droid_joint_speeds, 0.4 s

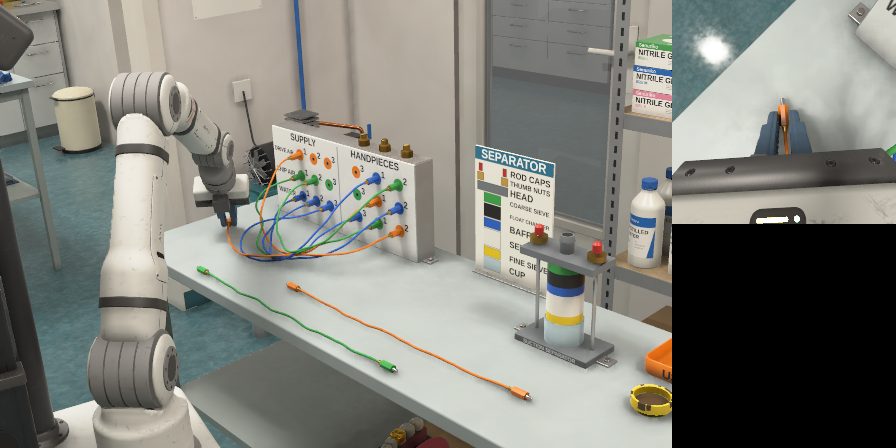R joints -56 25 98 8 27 -13, 410 540 26, 22 44 -87, 89 -45 0, 11. Torso joints 337. Base. Camera -160 -1192 722, 40 84 -37, 89 -45 -6

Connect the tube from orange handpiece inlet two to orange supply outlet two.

[0.00, -0.20, -0.27, -0.40, 0.46, 0.70, 1.00, 0.000, 0.000, 0.000, 0.000]
